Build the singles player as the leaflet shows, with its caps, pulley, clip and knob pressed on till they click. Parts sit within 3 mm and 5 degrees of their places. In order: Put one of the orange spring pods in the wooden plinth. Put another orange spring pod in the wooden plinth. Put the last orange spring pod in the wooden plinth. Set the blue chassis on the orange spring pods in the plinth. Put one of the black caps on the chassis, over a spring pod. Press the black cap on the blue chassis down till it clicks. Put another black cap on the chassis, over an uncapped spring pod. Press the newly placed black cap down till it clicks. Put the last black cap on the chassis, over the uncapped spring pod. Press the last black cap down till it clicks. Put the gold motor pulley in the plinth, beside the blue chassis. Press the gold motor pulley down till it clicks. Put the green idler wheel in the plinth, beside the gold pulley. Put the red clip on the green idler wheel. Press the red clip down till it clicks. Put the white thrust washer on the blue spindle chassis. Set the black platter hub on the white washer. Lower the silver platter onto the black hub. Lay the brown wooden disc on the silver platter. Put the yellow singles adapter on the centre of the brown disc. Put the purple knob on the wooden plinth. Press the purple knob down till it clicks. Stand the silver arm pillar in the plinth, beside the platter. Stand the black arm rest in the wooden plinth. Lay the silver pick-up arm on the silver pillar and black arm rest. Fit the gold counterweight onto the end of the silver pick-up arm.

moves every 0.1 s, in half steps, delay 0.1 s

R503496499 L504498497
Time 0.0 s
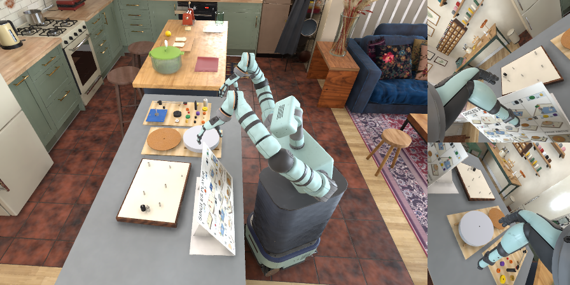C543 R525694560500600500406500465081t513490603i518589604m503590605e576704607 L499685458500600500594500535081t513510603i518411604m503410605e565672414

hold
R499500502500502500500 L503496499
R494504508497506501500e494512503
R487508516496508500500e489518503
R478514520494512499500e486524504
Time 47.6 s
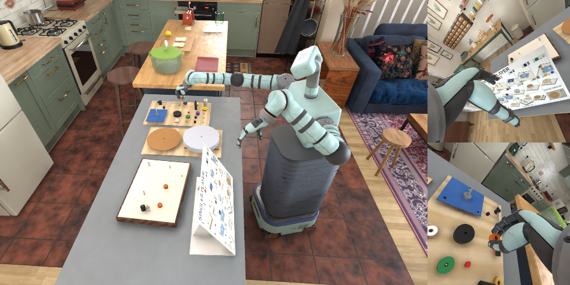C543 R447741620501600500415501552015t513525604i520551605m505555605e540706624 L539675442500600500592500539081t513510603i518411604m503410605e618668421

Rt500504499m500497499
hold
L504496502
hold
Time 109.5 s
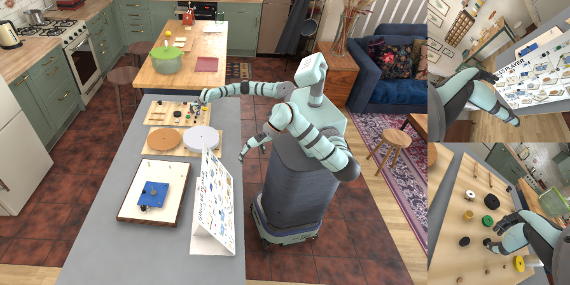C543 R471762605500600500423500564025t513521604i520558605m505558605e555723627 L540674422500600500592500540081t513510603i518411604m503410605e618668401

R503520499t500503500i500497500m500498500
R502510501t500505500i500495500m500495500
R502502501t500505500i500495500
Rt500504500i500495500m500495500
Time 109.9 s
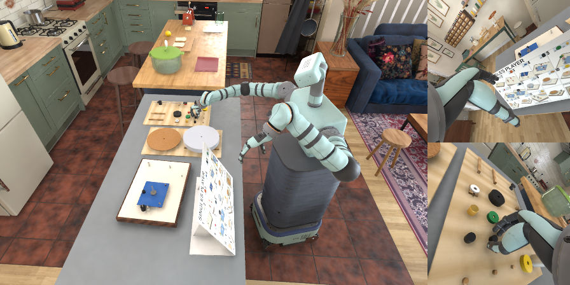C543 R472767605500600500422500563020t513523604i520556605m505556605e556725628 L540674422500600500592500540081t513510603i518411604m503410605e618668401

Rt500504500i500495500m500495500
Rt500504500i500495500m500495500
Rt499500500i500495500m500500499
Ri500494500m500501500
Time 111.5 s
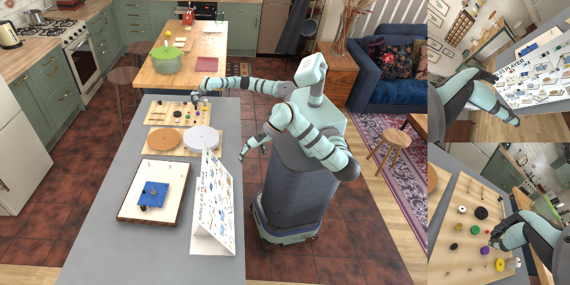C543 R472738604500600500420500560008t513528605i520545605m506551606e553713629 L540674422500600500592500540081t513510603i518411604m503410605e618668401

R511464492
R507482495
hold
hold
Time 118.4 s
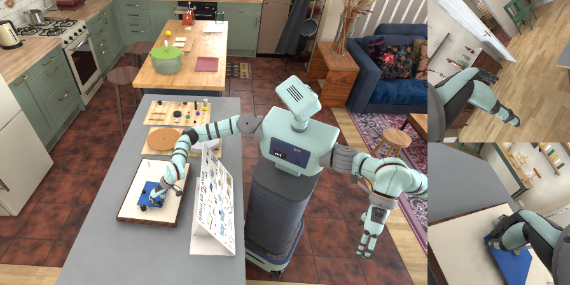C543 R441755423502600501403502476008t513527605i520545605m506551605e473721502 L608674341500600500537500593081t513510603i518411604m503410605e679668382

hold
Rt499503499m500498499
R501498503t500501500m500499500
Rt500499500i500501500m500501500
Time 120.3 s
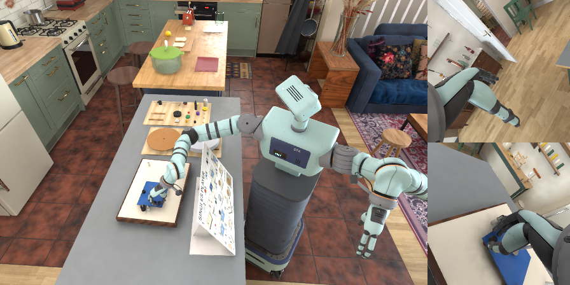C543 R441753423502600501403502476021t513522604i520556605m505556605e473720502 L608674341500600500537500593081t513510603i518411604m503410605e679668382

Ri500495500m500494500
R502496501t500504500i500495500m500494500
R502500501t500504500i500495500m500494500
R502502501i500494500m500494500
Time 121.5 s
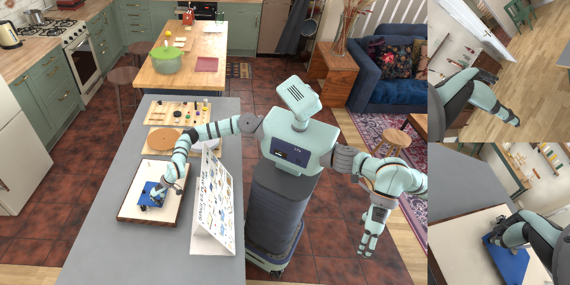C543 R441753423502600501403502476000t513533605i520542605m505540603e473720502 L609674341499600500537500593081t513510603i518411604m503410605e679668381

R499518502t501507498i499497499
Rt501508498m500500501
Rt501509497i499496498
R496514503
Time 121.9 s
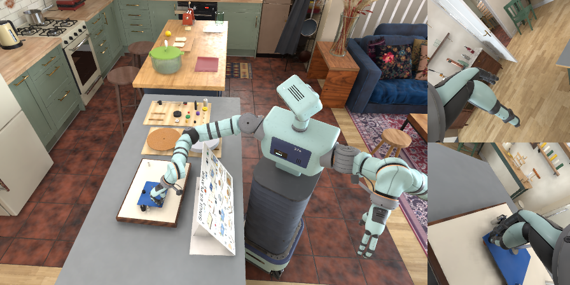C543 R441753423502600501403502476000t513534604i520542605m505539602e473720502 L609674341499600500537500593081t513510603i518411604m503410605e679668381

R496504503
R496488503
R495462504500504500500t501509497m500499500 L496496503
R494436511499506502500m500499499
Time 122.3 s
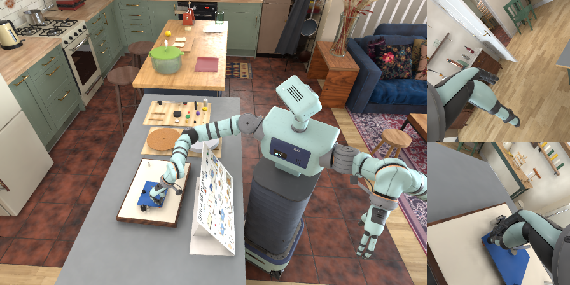C543 R441752423502600501403503477000t513535603i520541604m505540604e473720502 L608675340500600500537500593081t513510603i518411604m503410605e679668381

R483424527499510502500t500502499i500502500m500504500
R467428544499512502500t500491500i500510501m501512501
R450452559500514500500t500485501i499514501m501516502
R437476566500514500500i500514500m500513501
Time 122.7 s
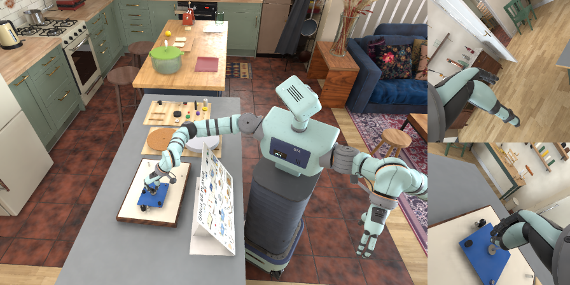C543 R435737430501600500401501484003t513532603i520547605m505548604e471712504 L609674341500600500537500593081t513510603i518411604m503410605e679668382

R434492569499512502500
R439506567499512502500i500504500m500503500
R453522554501512503500
R471534537501510503500
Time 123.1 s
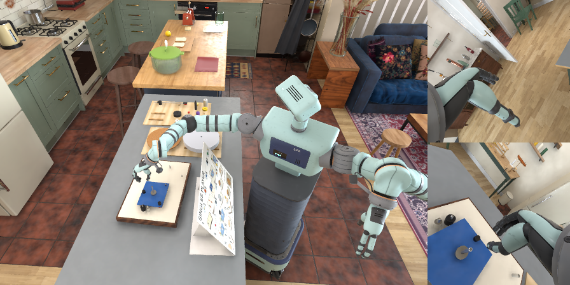C543 R420737444501600500400501494024t513521604i520558605m505558605e471709513 L608674341500600500537500593081t513510603i518411604m503410605e679668381

R485534519499506502500
R496524507500504500500
R502512501
hold
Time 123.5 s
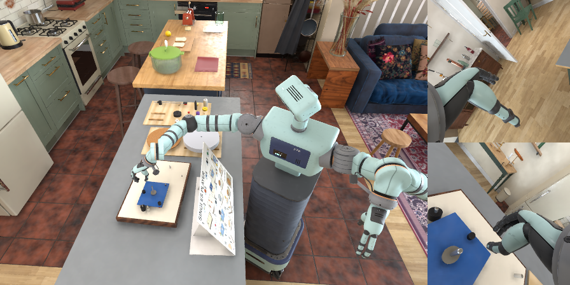C543 R417744448501600500400501499025t513521604i520558605m505558605e472711516 L608674341500600500537500593081t513510603i518411604m503410605e679668381

hold
R504496502
B501501496
B503503485
B506505471
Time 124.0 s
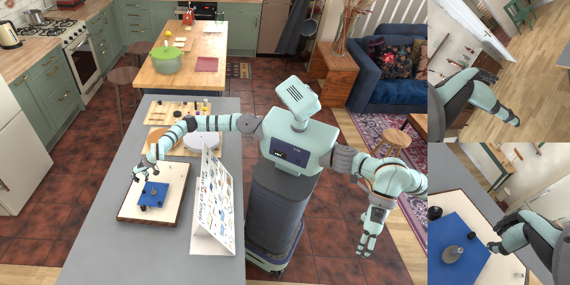C543 R417744449500600500400500499025t513521604i520558605m505558605e472711517 L608674341500600500537500593081t513510603i518411604m503410605e678668381

B509507458
B511509447
B512511438
B514512432
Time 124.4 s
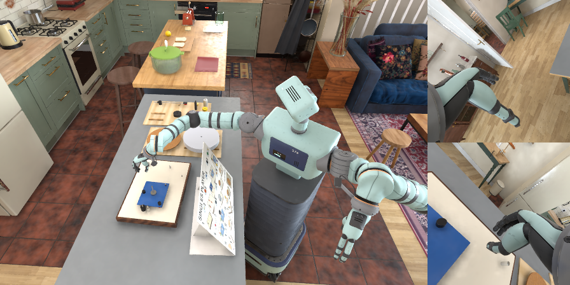C543 R414744467500600500401500511025t513521604i520558605m506558605e476711528 L590674337500600500548500588081t513510603i518411604m503410605e665668368

B515512429
B515512429
B514511434
B512510440
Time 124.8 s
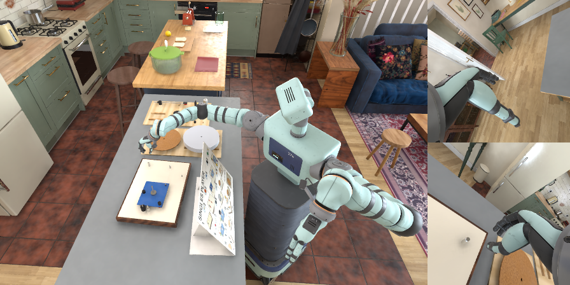C543 R414744496500600500405500530025t513521604i520558605m506558605e488711547 L562674335500600500564500577081t513510603i518411604m503410605e638668350

B510509449
B508507461
B505504475
B502502488
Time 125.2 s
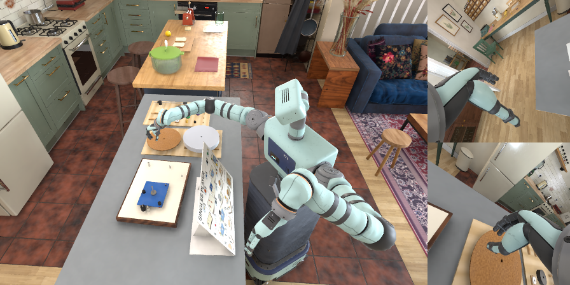C543 R419744524500600500412500547025t513521604i520558605m506558605e499711559 L535674339500600500577500564081t513510603i518411604m503410605e617668341

B501502491
B502505482
B503508468
B504512455
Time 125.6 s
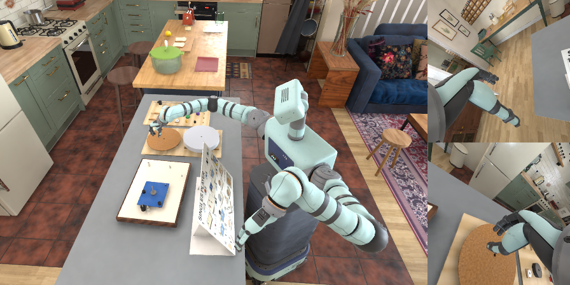C543 R422744532500600500414500551025t513521604i520558605m506558605e504711562 L529674341500600500580500560081t513510603i518411604m503410605e610668339

B505515444
B506516435
B506517430
B506518429
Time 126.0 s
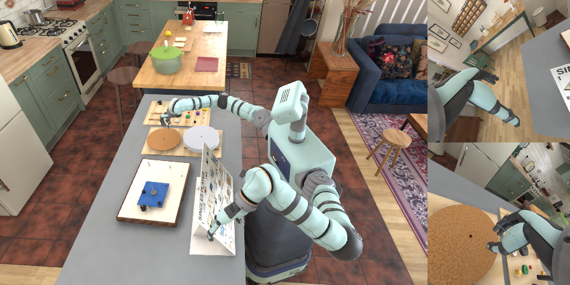C543 R433744551500600500422500563025t513521604i520558605m506558605e521711571 L512675347500600500587500549081t513510603i518411604m503410605e589668333

B507518430
B506516435
B505514443
B504512453
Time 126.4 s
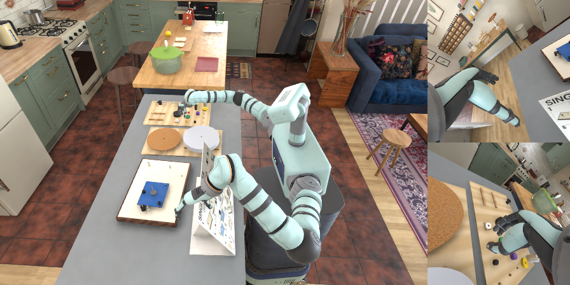C543 R457744580500600500439500579025t513521604i520558605m506558605e545711578 L486674363500600500596500526081t513510603i518411604m503410605e561668331

B503509466
B502505480
hold
hold
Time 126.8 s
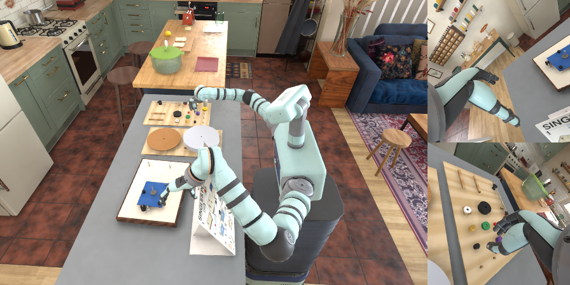C543 R471744592500600500448500585025t513521604i520558605m506558605e557711580 L475674373500600500599500516081t513510603i518411604m503410605e546668333

hold
hold
hold
R502508501
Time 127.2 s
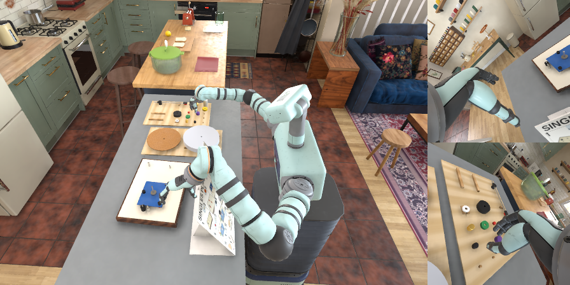C543 R471744592500600500448500586025t513521604i520558605m506558605e558711580 L475674373500600500599500516081t513510603i518411604m503410605e546668333

R501522503
R502538501
R502548501
R504546502
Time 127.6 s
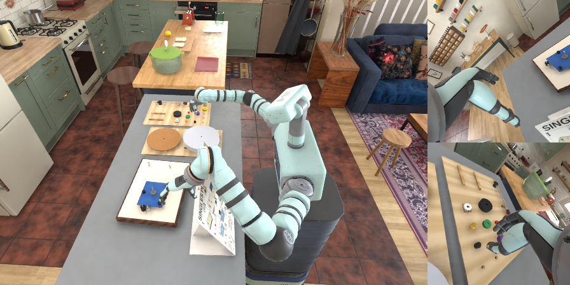C543 R471750592500600500448501585025t513521604i520558605m506558605e558713580 L475674373500600500599500516081t513510603i518411604m503410605e546668333

R503538499502500501500
R503528499
R503516499
R503506499
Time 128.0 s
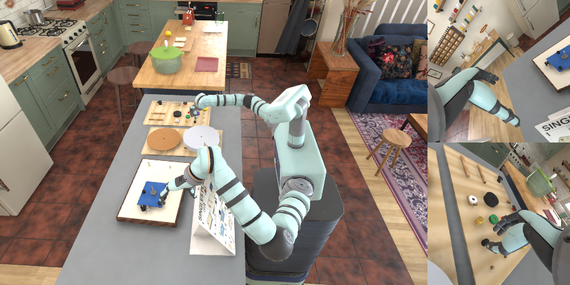C543 R471759593500600500448500585025t513521604i520558605m506558605e558717579 L475674373500600500599500516081t513510603i518411604m503410605e546668333

hold
R503498499
hold
hold
R501510498
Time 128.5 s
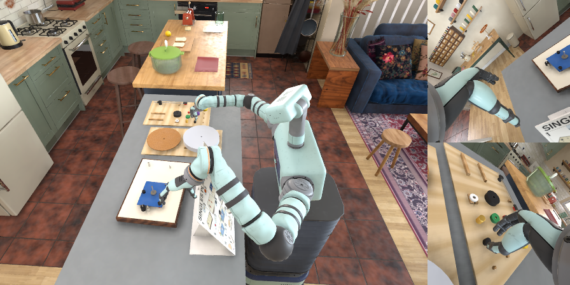C543 R471761593500600500448500585025t513521604i520558605m506558605e558718579 L475674373500600500599500516081t513510603i518411604m503410605e546668333

R503522499500502500500
R503524499
R503518499t500503500i500498500m500498500
R503510499t500505500i500495500m500495500
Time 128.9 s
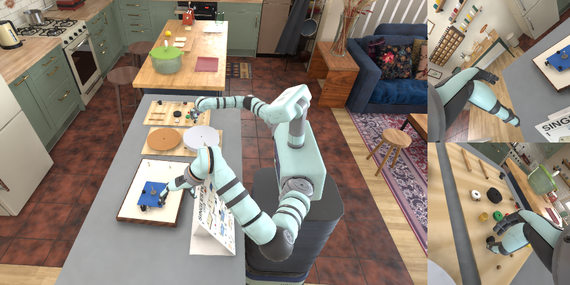C543 R471765593500600500449500586025t513521604i520558605m506558605e558720579 L475674373500600500599500516081t513510603i518411604m503410605e546668333

hold
Rt500504500i500495500m500495500
Rt499504500i500495500m500495500
Rt499504500i500495500m500495500
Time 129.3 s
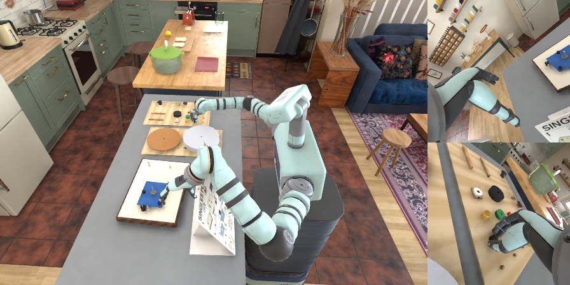C543 R471767593500600500449500586015t513526604i520553605m505553605e558721579 L475674373500600500599500516081t513510603i518411604m503410605e546668333

Rt500499500i500495500m499500500
Ri500495500m500501500
Ri500494500
R501494498i500494500
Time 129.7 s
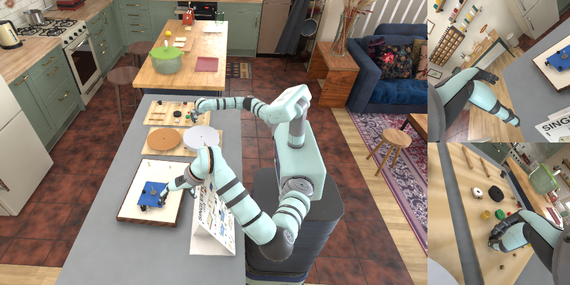C543 R471767593500600500449500586012t513525605i520548606m505552606e558721578 L475674373500600500599500516081t513510603i518411604m503410605e546668333

R503490499t500506499i499498499m500497499
R503478499
R501464498500498500500t500506499i499500499m500496499
R498444492500488500500
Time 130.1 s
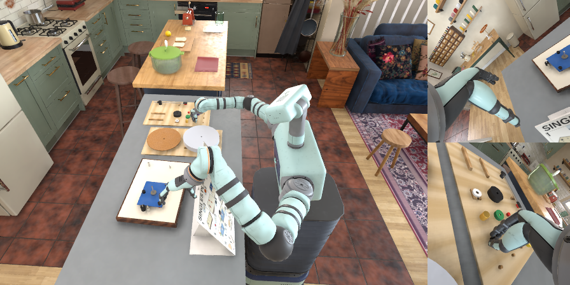C543 R471765593500600500449500586007t513527604i519543605m505551605e558720579 L475674373500600500599500516081t513510603i518411604m503410605e546668333

R493428480500478500500
R481434451500472500500
R466450425500466500500
R458472409500464500500
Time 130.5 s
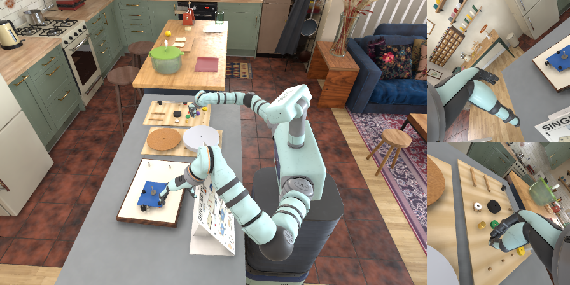C543 R468752587500600500437500578007t513528604i519544605m506551606e557715579 L476674373500600500599500516081t513510603i518411604m503410605e546668333

R456490404500464500500
R457496402499464502500
R461496400497464501500
R464496399498464499500
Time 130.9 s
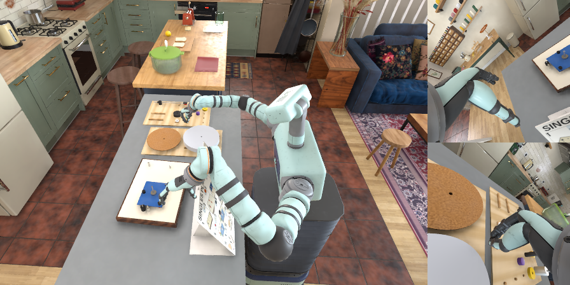C543 R458749567500600501418500557007t513528604i519544605m506551606e549718574 L475675373500600500599500516081t513510603i518411604m503410605e546668333

R464496399500464500500
R466496398499464502500
R469496397499464502500
R473498397499464502500
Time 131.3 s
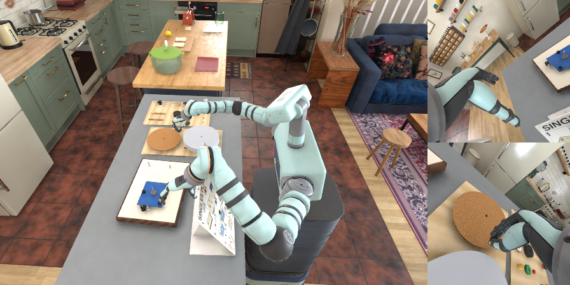C543 R450749544500600500405500532007t513528604i519544605m506551606e539721566 L475674373500600500599500516081t513510603i518411604m503410605e546668333

R477496395499464502500
R482496395500464500500
R484496394498464499500
R489498394497464501500
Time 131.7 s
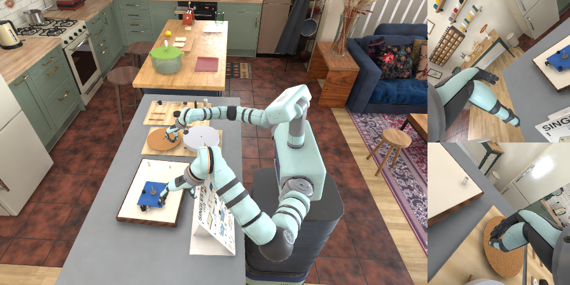C543 R444749520500600501400500505007t513528604i519544605m506551606e529723556 L475674373500600500599500516081t513510603i518411604m503410605e546668333

R493498394499464502500
R495496395500464500500
R499496393500464500500
R501496392499464502500
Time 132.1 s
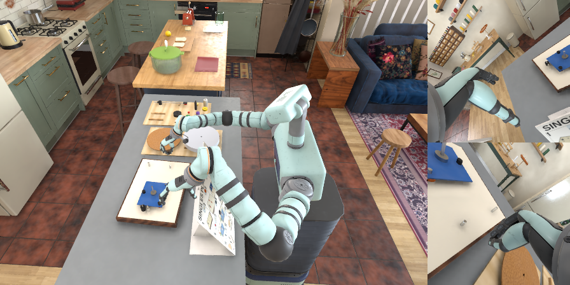C543 R441749497501600501403501477007t513528604i519544605m506551606e522724544 L475674373500600500599500516081t513510603i518411604m503410605e546668333

R504496395499464502500
R506496396497466501500
R508498400498466499500
R507498411500470500500
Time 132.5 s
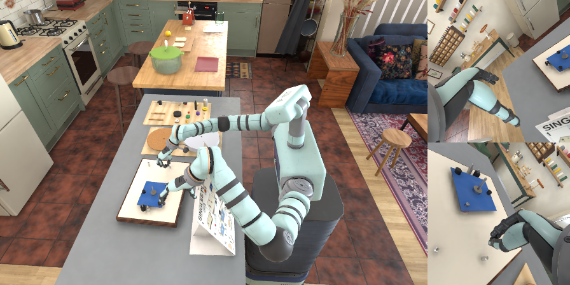C543 R442749472500600500412500452007t513528604i519544605m506551606e516723530 L475675373500600500599500516081t513510603i518411604m503410605e547668333

R508496422499474502500
R509494437499478502500
R508498452499482502500
R505504473
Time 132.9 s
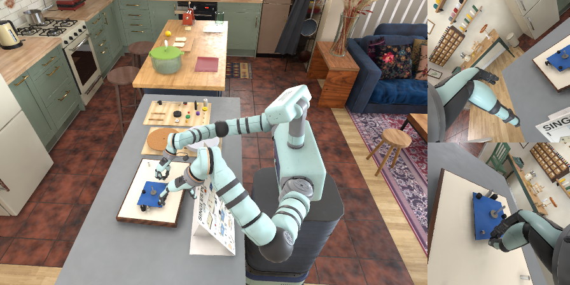C543 R443749454500600501424501434007t513528604i519544605m506551606e513721517 L475675373500600500599500516081t513510603i518411604m503410605e547668333

R503508490498496499500
R503506499
hold
hold
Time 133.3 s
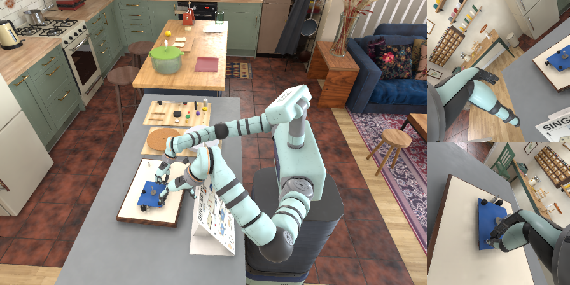C543 R443751450500600500428500431007t513528604i519544605m506551606e513722514 L475675373500600500599500516081t513510603i518411604m503410605e546668333

hold
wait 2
R503498506
hold
hold
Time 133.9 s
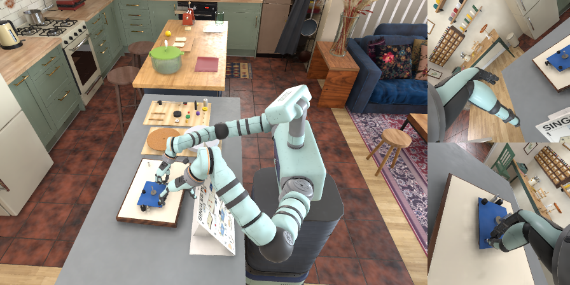C543 R443751451500600500428500431007t513528604i519544605m506551606e513722515 L475675373500600501599500516081t513510603i518411604m503410605e547668333

hold
R503496499503500499500
R504498497508500493500
R505498498512500486500
